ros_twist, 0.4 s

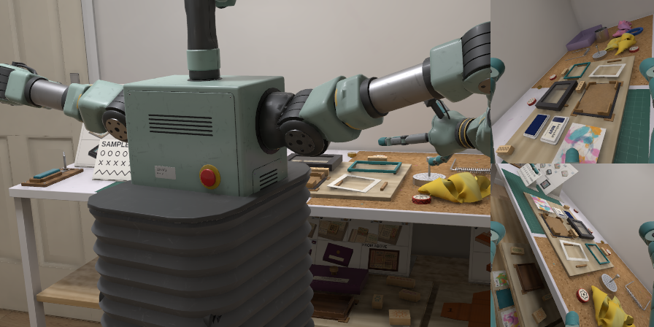R 331 -321 1024, 51 85 -14, 86 -51 8, 142, tips 0 -82 147, 71 41 147, -71 41 147. L 433 316 1029, 65 -75 -10, -74 -66 11, 142, tips 0 82 147, 71 -41 147, -71 -41 147. Base. Camera -1109 -786 1313, 83 51 -22, 52 -85 -5

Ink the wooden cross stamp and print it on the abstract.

right_twist: {linear: {x: -0.042, y: 0.056, z: 0.003}, angular: {x: -0.09, y: -0.28, z: 0.36}}
right_gripper: {position: 0.142}
right_thumb: {thumb_x: 0.000, thumb_y: 0.000, thumb_z: 0.000}
right_index: {index_x: 0.000, index_y: 0.000, index_z: 0.000}
right_middle: {middle_x: 0.000, middle_y: 0.000, middle_z: 0.000}
left_twist: {linear: {x: 0.000, y: 0.000, z: 0.000}, angular: {x: 0.00, y: 0.00, z: 0.00}}
left_gripper: {position: 0.142}
left_thumb: {thumb_x: 0.000, thumb_y: 0.000, thumb_z: 0.000}
left_index: {index_x: 0.000, index_y: 0.000, index_z: 0.000}
left_middle: {middle_x: 0.000, middle_y: 0.000, middle_z: 0.000}
cmd_vel: {linear: {x: 0.000, y: 0.000}, angular: {z: 0.000}}
